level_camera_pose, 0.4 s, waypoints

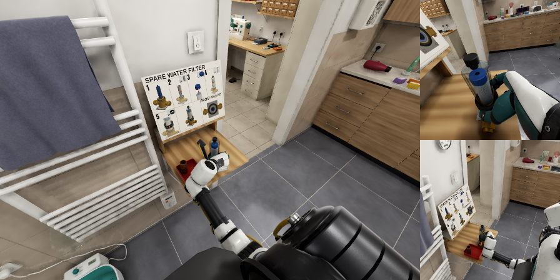R 30 619 525, -25 71 66, 94 1 35, 54, tips 15 11 124, 24 80 126, 6 80 125, -10 42 56, -22 41 51. Base. Head -35 43. Camera 684, 1 69 72, 100 -1 0
R508655381475571566594501535054t500500500i500500500m500500500r500500500l500500500 B500500500 E500500

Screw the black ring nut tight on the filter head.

R506655382527571565592500462039t501509499i500495500m500496499 E503500
